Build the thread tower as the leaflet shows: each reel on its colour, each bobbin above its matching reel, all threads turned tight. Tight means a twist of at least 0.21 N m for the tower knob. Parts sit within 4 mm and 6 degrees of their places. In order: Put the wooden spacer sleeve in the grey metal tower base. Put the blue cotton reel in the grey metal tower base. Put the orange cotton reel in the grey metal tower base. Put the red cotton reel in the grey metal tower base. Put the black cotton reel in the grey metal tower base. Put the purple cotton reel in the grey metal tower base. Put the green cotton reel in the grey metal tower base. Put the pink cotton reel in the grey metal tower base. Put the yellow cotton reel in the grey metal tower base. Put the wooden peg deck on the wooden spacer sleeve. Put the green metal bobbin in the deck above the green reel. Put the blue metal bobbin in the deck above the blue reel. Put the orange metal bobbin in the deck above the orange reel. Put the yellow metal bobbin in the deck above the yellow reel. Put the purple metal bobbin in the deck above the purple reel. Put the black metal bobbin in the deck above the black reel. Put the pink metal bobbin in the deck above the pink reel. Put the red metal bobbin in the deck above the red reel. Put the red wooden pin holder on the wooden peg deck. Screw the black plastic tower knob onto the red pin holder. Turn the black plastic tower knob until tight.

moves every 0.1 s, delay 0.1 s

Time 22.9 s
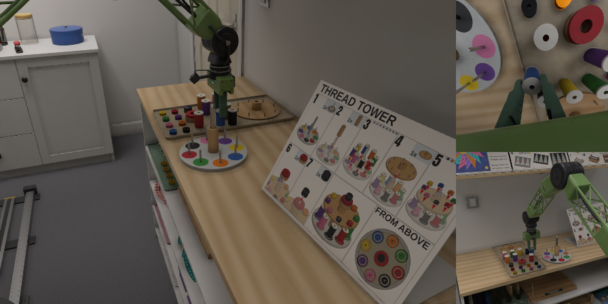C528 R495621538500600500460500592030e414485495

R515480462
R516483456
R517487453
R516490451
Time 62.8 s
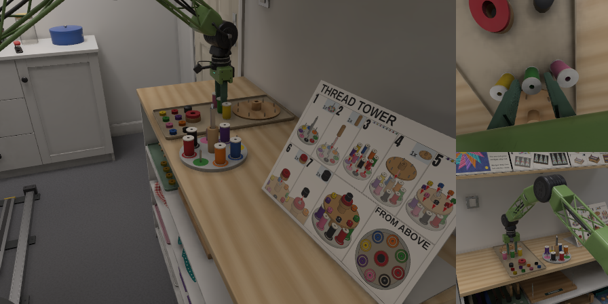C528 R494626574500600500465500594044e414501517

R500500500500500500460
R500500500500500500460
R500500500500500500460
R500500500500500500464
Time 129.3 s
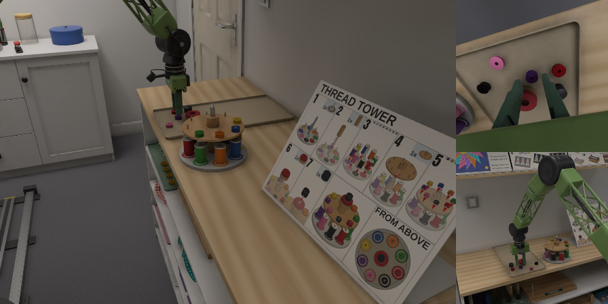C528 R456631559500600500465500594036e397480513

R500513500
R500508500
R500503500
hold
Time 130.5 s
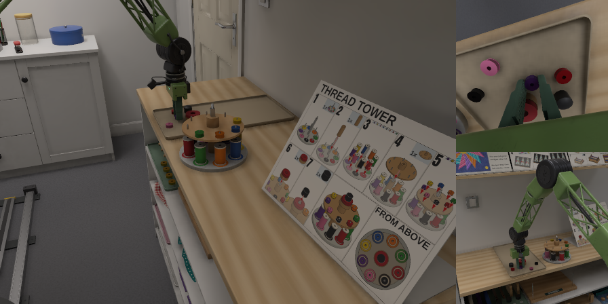C528 R456635559500600500465500594024e399482514

R501485499
R506475493
R512469487
R521472477
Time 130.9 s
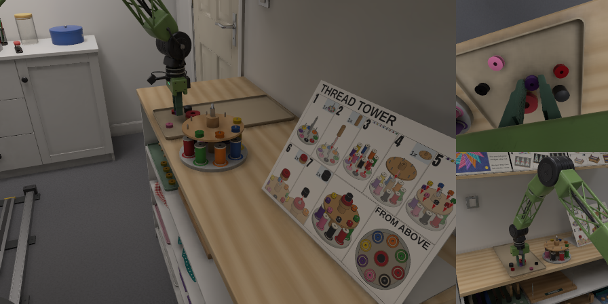C528 R458627557500600500465500594024e396477509

R529480469
R533483463
R534482462
R535482462
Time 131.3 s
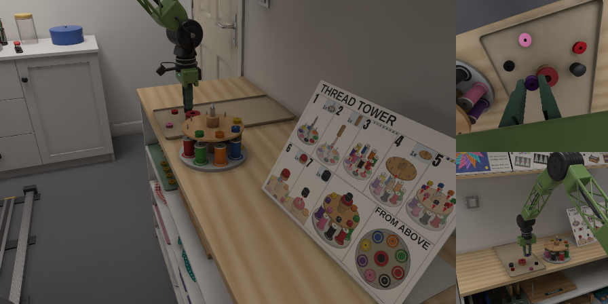C528 R470618544500600500465500594024e401474498

R535484462
R534483462
R534482462
R533483464
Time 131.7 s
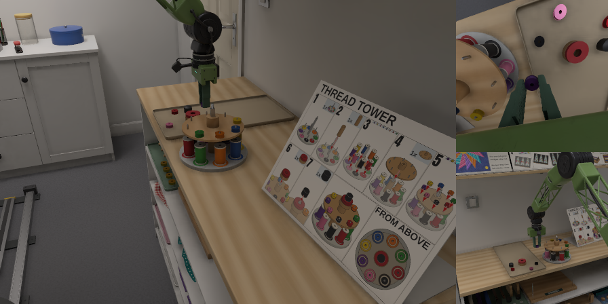C528 R486610527500600500465500593024e406473486

R530486467
R522492475
R515498484
R507503493
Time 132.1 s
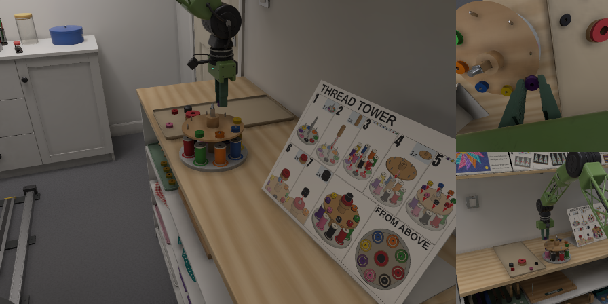C528 R497605514500600500465500593024e411474479

R502505498
hold
hold
R500500500
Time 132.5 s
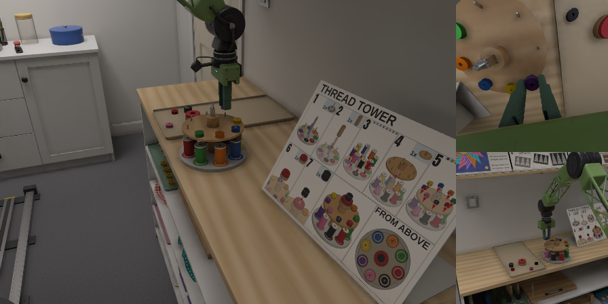C528 R498607513500600500465500594024e411475479

hold
hold
R500505500
R500510500
R500511500
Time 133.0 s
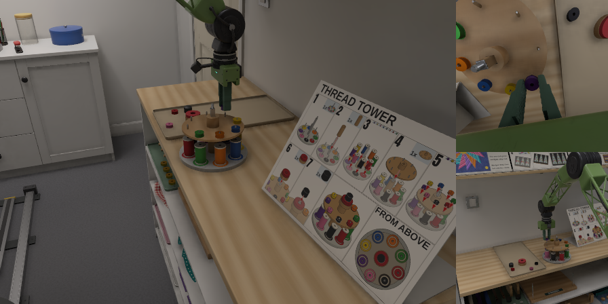C528 R498609513500600500465500594024e412476479

R499509500
R499508500
R500509500
hold
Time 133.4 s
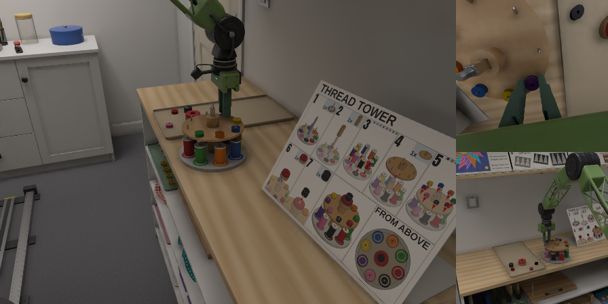C528 R498613513500600500465500594024e414478480

R500502500
hold
hold
R500500500500500500512
hold
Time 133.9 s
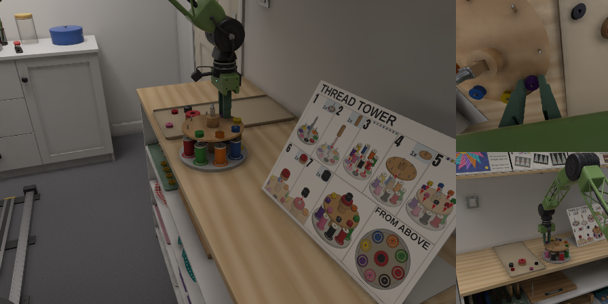C528 R498613513500600500465500594024e414478480

hold
hold
R500499500
R500493500
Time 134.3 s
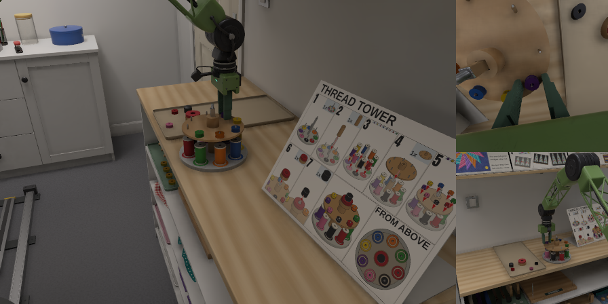C528 R498613513500600500465500594036e414478480

R499486501
R493481505
R485481510
R473488517
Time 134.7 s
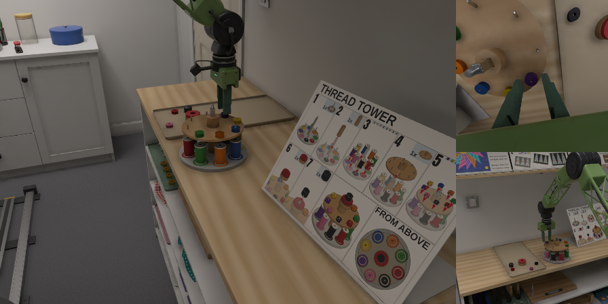C528 R496607515500600500465500593036e409473480

R464497524
R459505528
R459511527
R463518524
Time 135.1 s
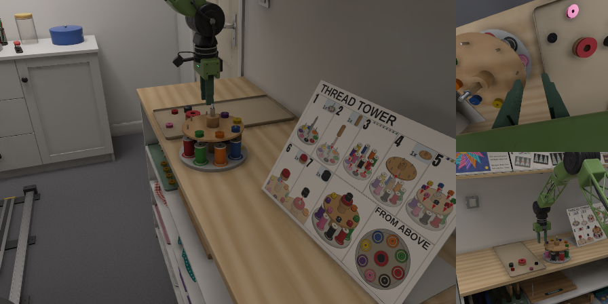C528 R480607525500600500465500594036e400468487

R467524521
R475533516
R483537512
R491533507
